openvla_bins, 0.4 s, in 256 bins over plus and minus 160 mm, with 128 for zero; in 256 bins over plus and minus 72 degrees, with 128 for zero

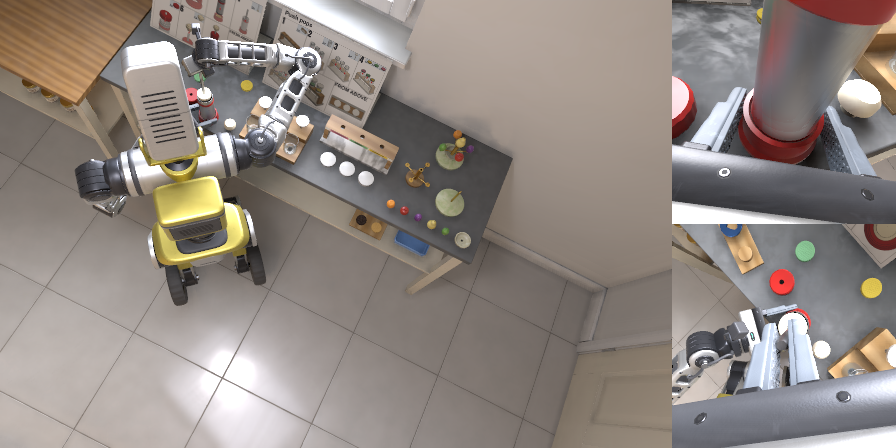R -427 -486 1619, -35 -6 93, 82 -49 28, 9. L -464 -400 1878, 68 -38 62, 60 78 -17, 65. Base. Camera 1734, 14 -31 -94

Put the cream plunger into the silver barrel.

127 130 134 128 128 128 0 128 128 128 128 128 128 111 128 128 128
